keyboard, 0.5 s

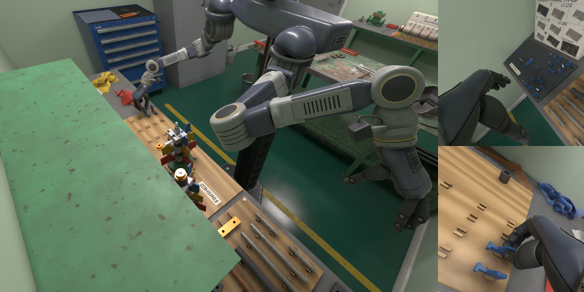R -376 737 938, 9 99 -9, -74 0 -68, 0, tips 15 39 124, 24 54 126, 6 55 125, -10 40 60, -21 39 54. L 352 368 200, 0 100 0, -52 0 86, 96, tips 15 12 123, 21 -106 124, 4 -106 125, -13 -107 122, -28 -104 102. Base. Camera 791, 5 74 68, 100 -7 0

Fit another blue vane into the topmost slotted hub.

R> d21 r65 s81 q16 x1 ring 0 1 -2 little 0 1 -2
